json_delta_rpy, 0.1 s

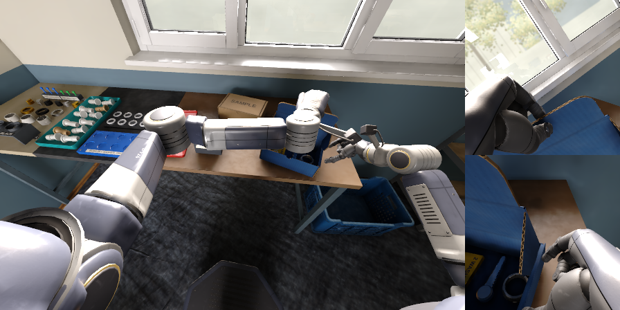R 568 -273 108, 17 53 -83, 95 -31 0, 44, tips 15 6 124, 15 87 125, 7 43 74, -10 40 66, -22 39 59. L 597 -173 248, 59 -24 -77, -75 20 -64, 0, tips 16 -44 123, 16 -55 125, 7 -45 63, -10 -42 56, -22 -41 51. Base. Head 10 50. Camera 110 11 579, 63 11 -77, 17 -99 0

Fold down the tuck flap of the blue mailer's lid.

{"right": {"grip": 0.45}, "left": {"position": {"x": -2.6, "y": 1.1, "z": -1.7}, "rotation": {"roll": -0.4, "pitch": -1.7, "yaw": 0.0}}}
